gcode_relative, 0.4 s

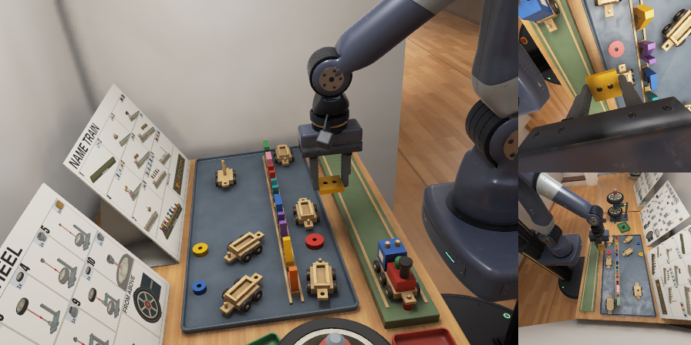R 377 -33 136, 1 -1 -100, 100 0 1, 47. Base. Camera 518 661 601, -1 -85 -52, -99 7 -10

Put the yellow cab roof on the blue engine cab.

G91 G1 X-46.3 Y85.1 Z-7.7 A0.1 B-0.1 C1.3 S37.4
